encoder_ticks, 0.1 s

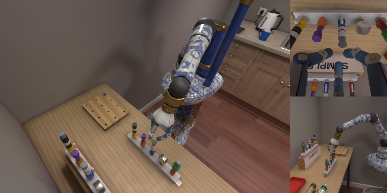R joints -49 31 -20 86 2 44 -37, 565 307 995, 37 6 -93, 30 94 18, 24, tips 0 -21 146, 17 10 146, -17 10 146. Torso joints 502. Base. Camera 834 536 1587, -45 -54 -71, -81 59 7
1487,2399,1821,3031,2066,2550,1622,24,0,-21,146,17,10,146,-17,10,146,502,0,0,2048

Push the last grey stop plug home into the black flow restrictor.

1505,2352,1802,3075,2079,2549,1570,41,0,-29,147,25,14,147,-25,15,147,502,0,0,2048
